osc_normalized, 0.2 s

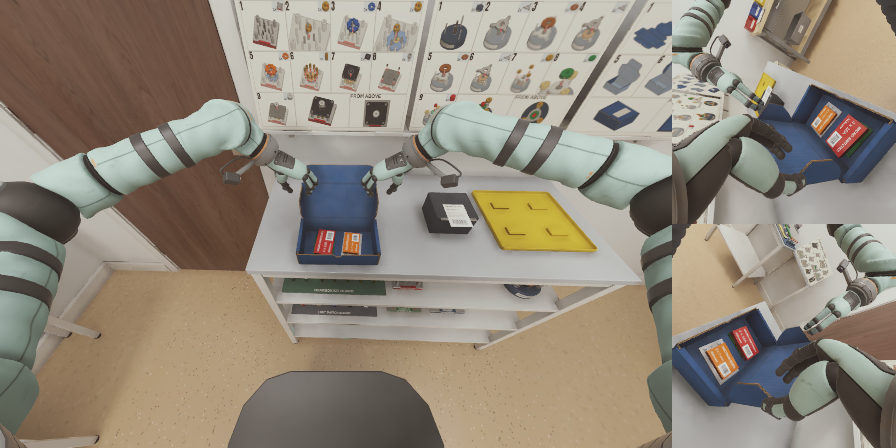R 529 -107 188, 27 -1 -96, -2 100 -1, 30, tips 13 18 105, 18 60 105, 3 61 105. L 533 90 188, 27 0 -96, 6 100 1, 30, tips 13 -18 104, 18 -61 105, 4 -61 105. Base. Head 0 45. Camera 119 0 549, 65 0 -76, 0 -100 0

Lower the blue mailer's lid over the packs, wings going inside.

[0.025, -0.001, -0.078, 0.000, 0.000, 0.000, 0.26, 0.000, 0.000, 0.000, 0.000, 0.000, 0.000, 0.000, 0.000, 0.000, 0.019, -0.001, -0.076, 0.000, 0.001, 0.010, 0.25, 0.000, 0.000, 0.000, 0.000, 0.000, 0.000, 0.000, 0.000, 0.000, 0.000, 0.000, 0.000, 0.000, 0.000]
